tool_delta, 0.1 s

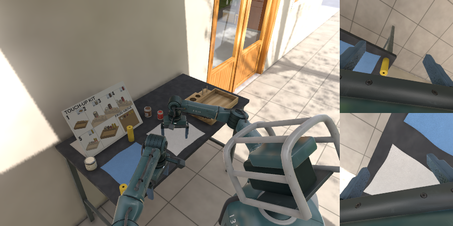R 17 868 946, 0 100 -1, -100 0 -3, 110. L -51 766 570, 0 100 0, -43 0 -90, 110. Base. Camera 1014, -1 60 80, 100 1 0

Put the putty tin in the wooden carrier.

R499500501500500500500 L499499500500500500500 B517485501
